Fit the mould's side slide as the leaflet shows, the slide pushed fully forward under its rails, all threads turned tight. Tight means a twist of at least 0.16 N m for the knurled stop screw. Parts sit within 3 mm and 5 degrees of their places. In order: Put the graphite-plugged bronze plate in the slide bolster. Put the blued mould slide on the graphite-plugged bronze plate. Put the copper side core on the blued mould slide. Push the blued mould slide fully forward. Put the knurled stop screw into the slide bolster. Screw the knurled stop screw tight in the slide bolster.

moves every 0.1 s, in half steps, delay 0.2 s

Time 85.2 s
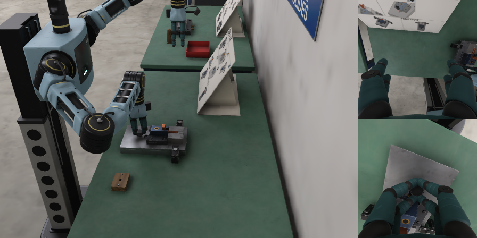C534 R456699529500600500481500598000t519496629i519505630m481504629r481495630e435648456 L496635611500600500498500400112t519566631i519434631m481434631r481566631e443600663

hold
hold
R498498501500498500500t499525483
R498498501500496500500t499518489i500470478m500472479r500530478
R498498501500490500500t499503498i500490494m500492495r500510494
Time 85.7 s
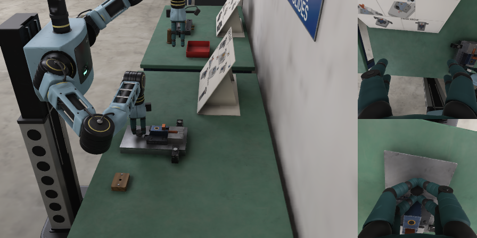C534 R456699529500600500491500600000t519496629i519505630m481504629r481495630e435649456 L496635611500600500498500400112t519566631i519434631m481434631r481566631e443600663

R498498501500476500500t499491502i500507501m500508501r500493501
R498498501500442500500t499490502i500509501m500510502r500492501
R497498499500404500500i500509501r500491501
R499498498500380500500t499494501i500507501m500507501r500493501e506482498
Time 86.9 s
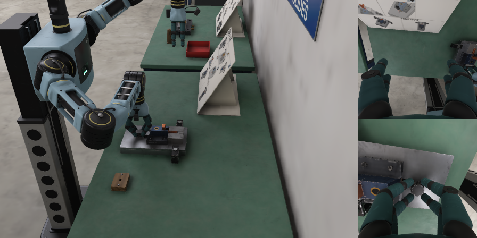C534 R456698529499600500401499484013t518485631i519515631m481515631r481485631e437645455 L496635611500600500498500400112t519566631i519434631m481434631r481566631e443600663

R498500501500368500500
R497500499502370499500
R497498499502370499500
R497498499500370500500
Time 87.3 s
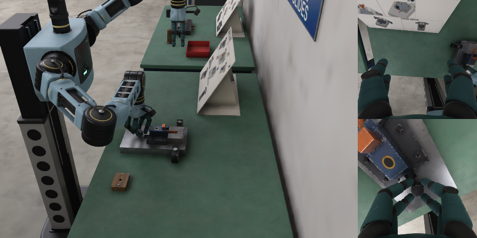C534 R456698529500600499445499417013t518486631i519514631m481515631r481485631e438642455 L496635611500600500498500400112t519566631i519434631m481434631r481566631e443600663

R498498501500370500500e506482500
R500498500500370500500
R498500501500368500500
R498500501500368500500
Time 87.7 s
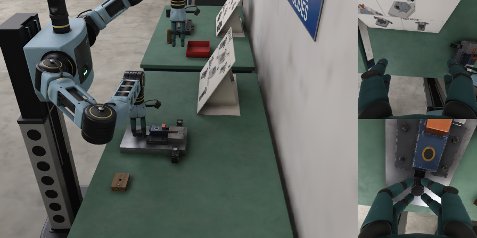C534 R456698529500600500522500402013t518486631i519514631m481515631r481485631e438640455 L496635611500600500498500400112t519566631i519434631m481434631r481566631e443600663

R497500499500368500500
R497498499501370502500
R497498499501370502500
R498498501500370500500
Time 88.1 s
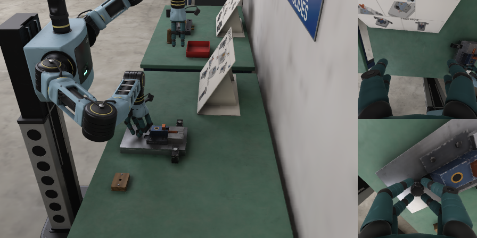C534 R456698529500600500587500450013t518486631i519514631m481515631r481485631e439638455 L496635611500600500498500400112t519566631i519434631m481434631r481566631e443600663

R500498500500370500500
R498500501500370500500e505484502
R498500501500370500500
R498500501500368500500
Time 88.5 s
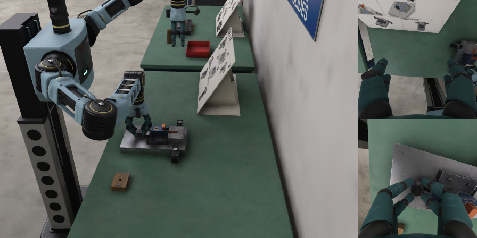C534 R456698529500600500596500528013t518486631i519514631m481515631r481485631e439636455 L496635611500600500498500400112t519566631i519434631m481434631r481566631e443600663

R498500501500376500500
R497498499500414500500
R497498499500458500500
hold
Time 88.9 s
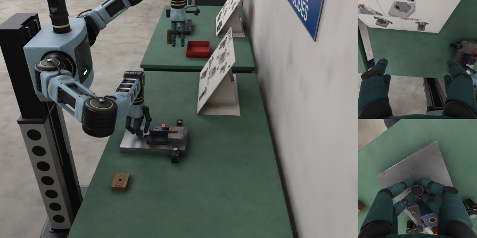C534 R456698529500600500548500588013t518486631i519514631m481515631r481485631e439634455 L496635611500600500498500400112t519566631i519434631m481434631r481566631e443600663

hold
hold
R500500500500504500500t500505500i500495500m500495500r500505500
R500500500500508500500
R498500501500518500500t500505500i500495500m500495500r500505500
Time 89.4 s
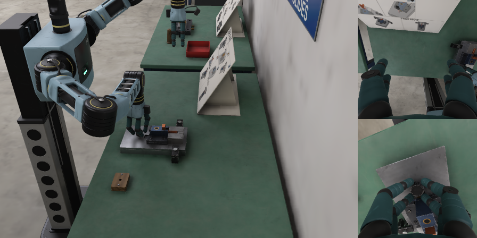C534 R456698529500600500538500592013t518486631i519514631m481515631r481485631e439634455 L496635611500600500498500400112t519566631i519434631m481434631r481566631e443600663

R498498501500532500500t500505500i500495500m500495500r500505500
R498498501500566500500t500505500i500495500m500495500r500505500
R498498501500598500500t500501500i500499500m500497500r500501500
R498500501500620500500t500512494i500483491m500483491r500517491
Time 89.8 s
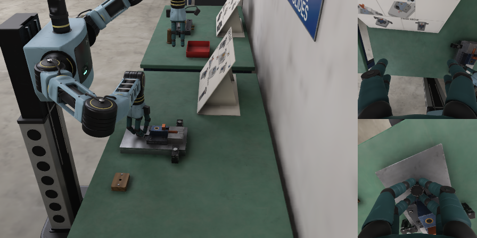C534 R456698529500600500548500588004t518490631i519510631m481510631r481490631e439634455 L496635611500600500498500400112t519566631i519434631m481434631r481566631e443600663

R498500501500626500500t500524485i500467477m500466477r500534477e501504502
R498500501500630500500t500531478i500459464m500459464r500542464
R498498501499630498500t500528480i500461466m500461466
R498498501499630498500t499527481
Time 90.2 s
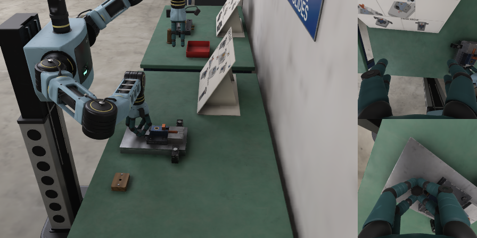C534 R456699529500600500592500540000t519494630i519505630m481506630r481494630e439636455 L496635611500600500498500400112t519566631i519434631m481434631r481566631e443600663

R498498501500630500500r500539466
R498498501500630500500
R498498501500630500500
R498498501499630498500
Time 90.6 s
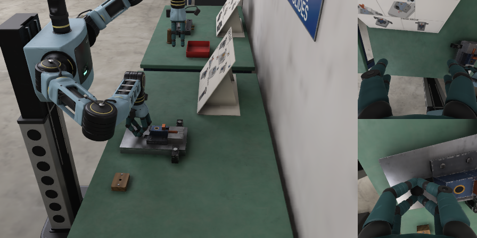C534 R456699529500600500592500461000t519495629i519505630m481505630r481496630e439637455 L496635611500600500498500400112t519566631i519434631m481434631r481566631e443600663

R499498503499630498500
R499498503499630498500e501506502
R499498503500630500500
R499498503500628500500
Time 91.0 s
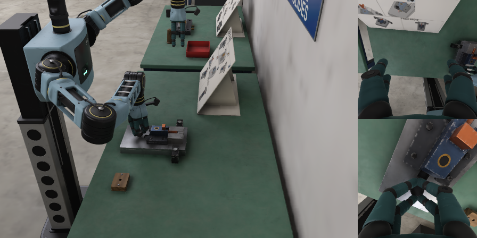C534 R456699529500600500535500406000t519495629i519505630m481505630r481496630e438640455 L496635611500600500498500400112t519566631i519434631m481434631r481566631e443600663

R499498503500628500500
R498496501499630498500
R498498501499630498500
R499498503500630500500
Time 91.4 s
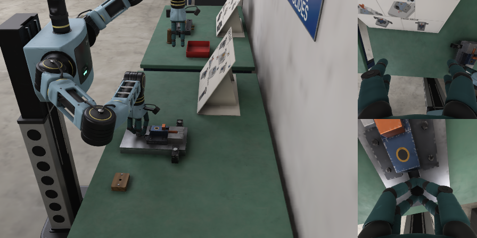C534 R456699529500600500457500410000t519495629i519505630m481505630r481496630e437641455 L496635611500600500498500400112t519566631i519434631m481434631r481566631e443600663

R501498502500630500500e499510504
R500498500498630501500
R500498500498630501500
R500498500500630500500
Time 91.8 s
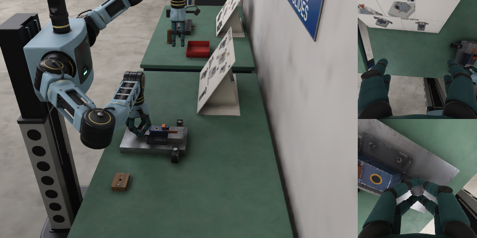C534 R456699529500600500405500469000t519495629i519505630m481505630r481496630e437644455 L496635611500600500498500400112t519566631i519434631m481434631r481566631e443600663

R500498500500630500500e499508503
R498498501500630500500
R498498501500630500500
R498498501500630500500
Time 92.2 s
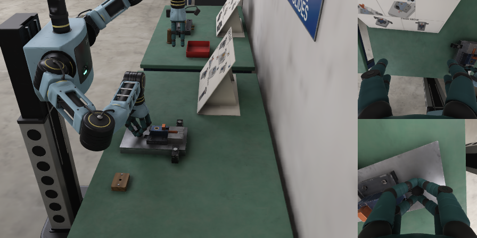C534 R456699529500600500412500548000t519495629i519505630m481505630r481496630e436646455 L496635611500600500498500400112t519566631i519434631m481434631r481566631e443600663

R498498501500622500500
R498498501498584501500
R498498501498542501500
hold
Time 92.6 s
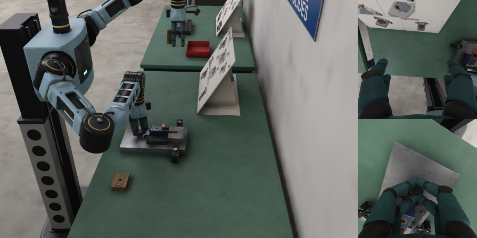C534 R456699529500600500473500596000t519495629i519505630m481505630r481496630e435648455 L496635611500600500498500400112t519566631i519434631m481434631r481566631e443600663

Rt499523486i500466474m500466474r500534474
Rt499519489i500471479m500470479r500529479
Ri500471480m500471480
R498498501500498500500t499513493i500479487m500478486r500521486
R498498501502494499500t499501498i500495496m500495496r500505496
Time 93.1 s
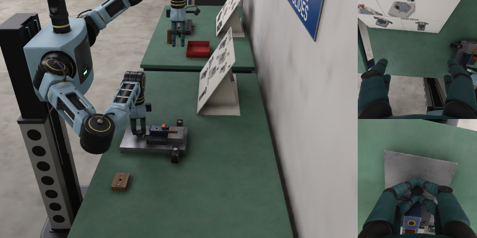C534 R456699529500600500491500600000t519495629i519505630m481505630r481495630e435649456 L496635611500600500498500400112t519566631i519434631m481434631r481566631e443600663

R498498501502488499500t499492502i500508501m500507501r500492501
R499498498500476500500t499491502i500509501m500509501r500491501
R499498498500442500500i500510502r500490502
R498498501500406500500t500495501i500508501m500506501r500492501
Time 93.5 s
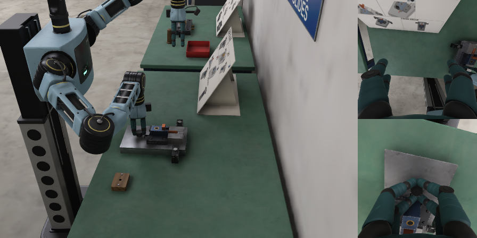C534 R456699529500600500486500599000t519491630i519507630m481508630r481492630e435649456 L496635611500600500498500400112t519566631i519434631m481434631r481566631e443600663

R498498501500380500500t500498500i500503500m500502500r500497500e508482499
R498498501499372498500t500500499r500501500
R497500499499370498500t500501500i500499500
R497500499500370500500t500501500i500499500
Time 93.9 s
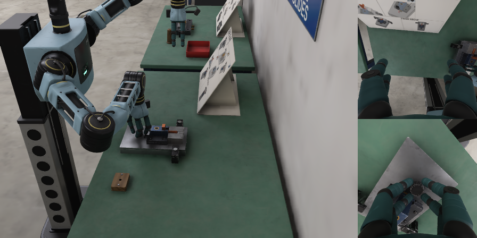C534 R456699529500600500434500575015t518485631i519516631m481515631r481484631e436647455 L496635611500600500498500400112t519566631i519434631m481434631r481566631e443600663

R497498499500370500500
R498498501500368500500
R498498501500368500500
R498500501500368500500e506482500
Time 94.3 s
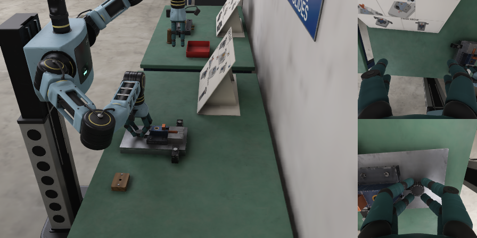C534 R456699529500600500400500504013t518486631i519515631m481514631r481486631e436645455 L496635611500600500498500400112t519566631i519434631m481434631r481566631e443600663

R498500501500370500500
R498498501500370500500
R498498501500370500500
R497498499500370500500
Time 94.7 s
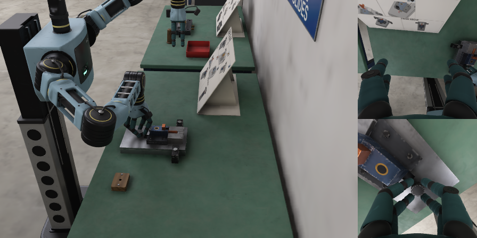C534 R456699529500600500429500430013t518486631i519515631m481514631r481486631e437642455 L496635611500600500498500400112t519566631i519434631m481434631r481566631e443600663

R497500499500370500500
R499500498502368499500
R498500501502368499500
R498498501500370500500e504486499
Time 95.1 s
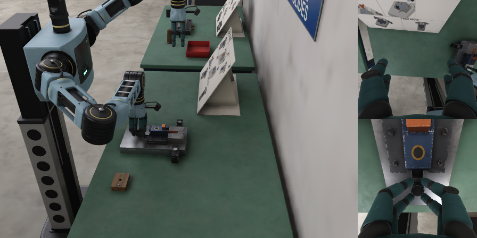C534 R456699529500600500502500400013t518486631i519515631m481514631r481486631e438640455 L496635611500600500498500400112t519566631i519434631m481434631r481566631e443600663

R498498501500370500500
R499498498500370500500
R497500499500368500500
R497498499500368500500
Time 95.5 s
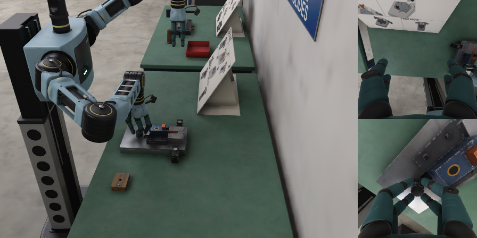C534 R456699529500600500575500433013t518486631i519515631m481514631r481486631e438638455 L496635611500600500498500400112t519566631i519434631m481434631r481566631e443600663

R498500501500370500500e504486501
R498498501500370500500
R500498500500370500500
R498498501500370500500
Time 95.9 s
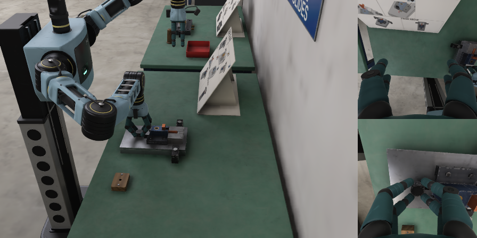C534 R456699529500600500600500509013t518486631i519515631m481514631r481486631e439636455 L496635611500600500498500400112t519566631i519434631m481434631r481566631e443600663

R498500501500370500500
R497500499500376500500
R497500499500414500500
R498498501498456501500
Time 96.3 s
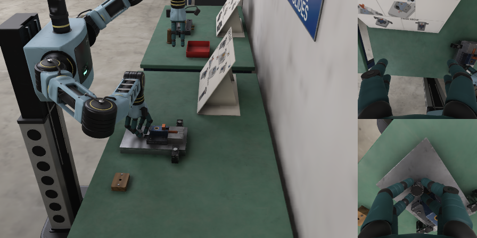C534 R456699529500600500562500578013t518486631i519515631m481514631r481486631e439635455 L496635611500600500498500400112t519566631i519434631m481434631r481566631e443600663

R498498501
R500500500500498500500
hold
R497500499
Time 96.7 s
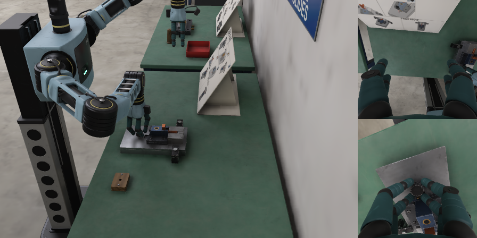C534 R456699529500600500537500593013t518486631i519515631m481514631r481486631e439634455 L496635611500600500498500400112t519566631i519434631m481434631r481566631e443600663

Rt500505500i500496500m500496500r500506500
R498498501500504500500
R498498501500510500500t500505500i500496500m500496500r500506500
R498498501500518500500t500503500i500496500m500496500r500506500
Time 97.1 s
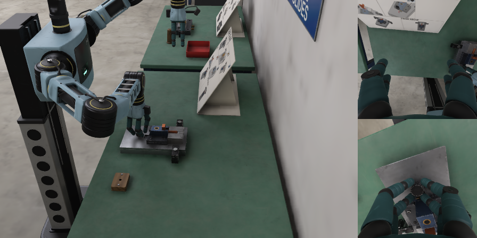C534 R456699529500600500538500593009t518488631i519513631m481513631r481488631e439634455 L496635611500600500498500400112t519566631i519434631m481434631r481566631e443600663

R498500501500532500500t500500499i500496500m500496500r500501499
R498500501500564500500i500495500m500495500e501500502
R498500501500598500500t500508497i500492496m500492496r500511495
R498500501500620500500t500520491i500476486m500476485r500528484
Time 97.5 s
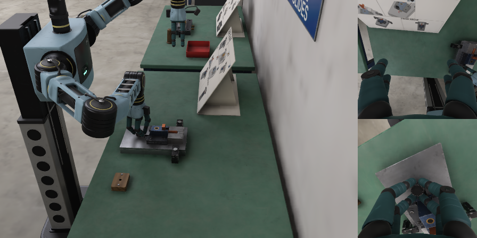C534 R456699529500600500551500586004t518489631i519509631m481509631r481492632e439634455 L496635611500600500498500400112t519566631i519434631m481434631r481566631e443600663

R497500499500628500500t500528483i500465472m500464471r500539470
R498498501499630498500t500528481i500463468m500462467r500540465
R498498501499630498500
R498498501500630500500m500463468e500504500
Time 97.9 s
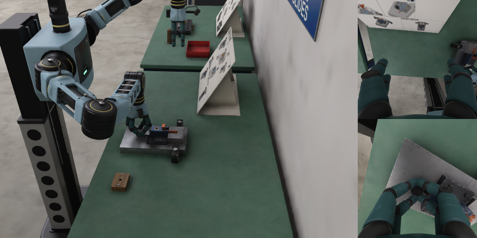C534 R456699529500600500595500530000t519495629i519505629m481506630r481496630e439636455 L496635611500600500498500400112t519566631i519434631m481434631r481566631e443599663

R498496501500630500500
R498496501500630500500
R498498501499630498500
R498498501499630498500
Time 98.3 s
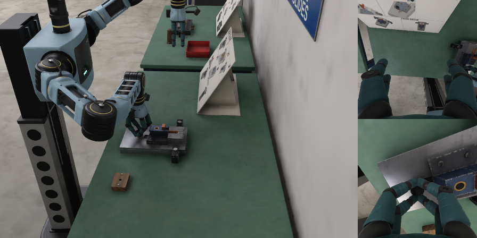C534 R456699529500600500588500452000t519496629i519505629m481506629r481496630e439637455 L496635611500600500498500400112t519566631i519434631m481434631r481566631e443600663

R498496501500630500500
R498498501500630500500
R498498501500630500500
R498498501499630498500e498508501
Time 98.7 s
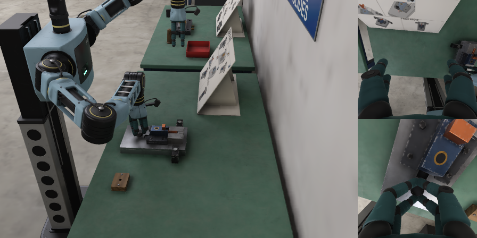C534 R456699529500600500526500403000t519496629i519505629m481506629r481496630e438639455 L496635611500600500498500400112t519566631i519434631m481434631r481566631e443600663

R498498501499630498500
R498498501500630500500
R498496501500630500500
R498496501500630500500
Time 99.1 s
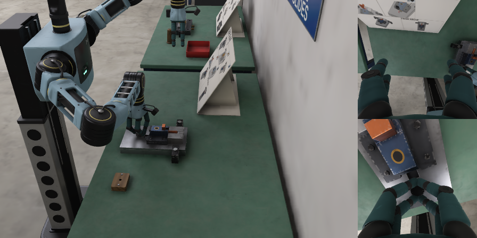C534 R456699529500600500448500415000t519496629i519505629m481506629r481496630e437641455 L496635611500600500498500400112t519566631i519434631m481434631r481566631e443599663

R498498501500630500500e499510503
R498498501500630500500
R498498501500630500500
R498498501498630501500
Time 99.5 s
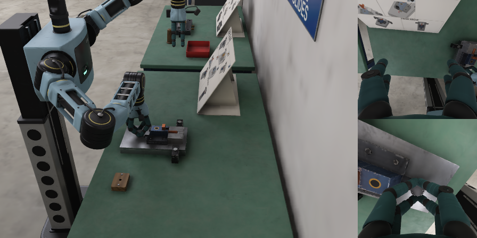C534 R456699529500600500402500479000t519496629i519505629m481506629r481496630e436644455 L496635611500600500498500400112t519566631i519434631m481434631r481566631e443600663

R498498501500630500500
R498498501500630500500e499508503
R498498501500630500500
R498496501500630500500
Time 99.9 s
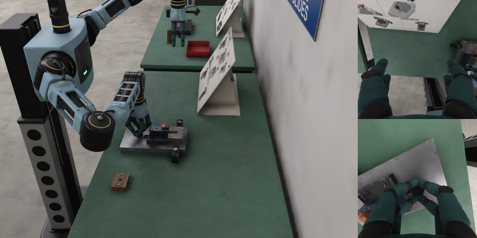C534 R456699529500600500418500557000t519496629i519505629m481506629r481496630e436646455 L496635611500600500498500400112t519566631i519434631m481434631r481566631e443600663

R498496501500622500500
R498496501500586500500
hold
hold
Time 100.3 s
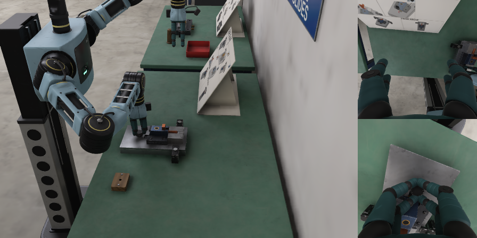C534 R456699529500600500481500598000t519496629i519505629m481506629r481496630e435648455 L496635611500600500498500400112t519566631i519434631m481434631r481566631e443600663

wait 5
R498494501
hold
hold
Rt499523485i500467473m500466473r500536471
R498494501500496500500t499511493i500481487m500480487r500520486
R498494501500490500500t499496500i500501499m500500499r500498498
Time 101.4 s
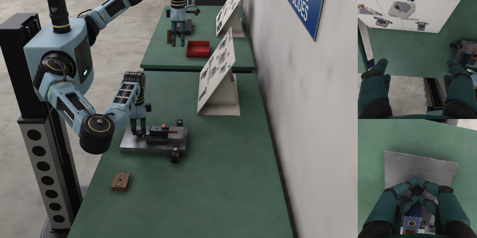C534 R456699529500600500491500600000t519496629i519505629m481506629r481496630e435649456 L496635611500600500498500400112t519566631i519434631m481434631r481566631e443600663

R498494501500476500500t499490502i500509502m500508502r500490501
R498494501500442500500i500509502
R497496499500408500500t499493502i500509502m500508502r500491502
R497500499500384500500t500497501i500506501
